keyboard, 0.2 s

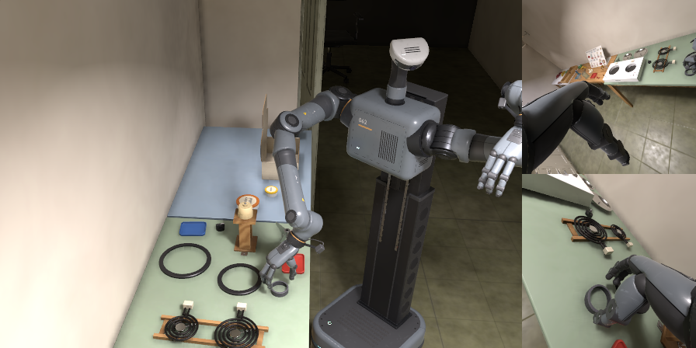R 62 1200 1298, 0 100 0, -92 0 -39, 67, tips 17 5 124, 27 89 125, 6 89 125, -13 41 66. L 598 703 1132, 0 100 0, 73 0 68, 96, tips 17 13 122, 29 -106 123, 6 -107 125, -18 -107 121. Camera 1250, 0 52 85, 100 0 0

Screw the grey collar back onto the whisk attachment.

R> f18 z3
